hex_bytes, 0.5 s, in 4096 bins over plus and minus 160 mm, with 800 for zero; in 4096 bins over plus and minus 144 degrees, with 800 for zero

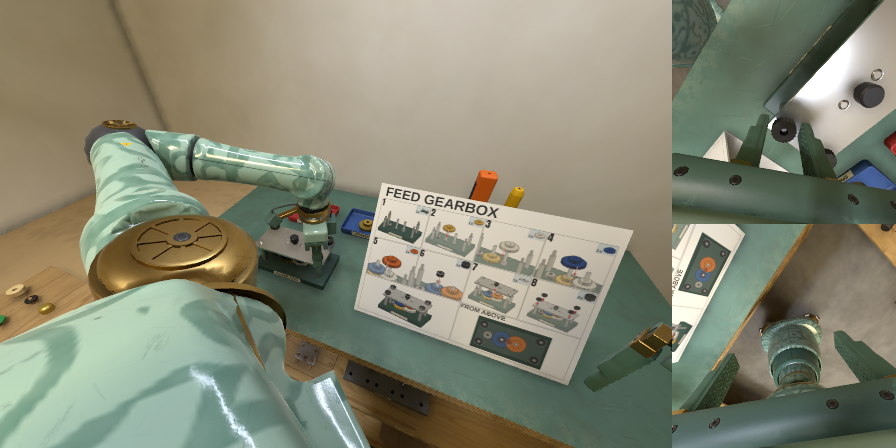R 295 275 41, 0 100 0, 47 0 -88, 110. L -45 426 409, 0 100 0, -10 0 99, 35. Base. Head 62 39. Camera 524, 0 63 78, 100 0 0

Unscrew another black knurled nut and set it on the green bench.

8008008008008008000007FB7FB806801802B94AF0800800800800800
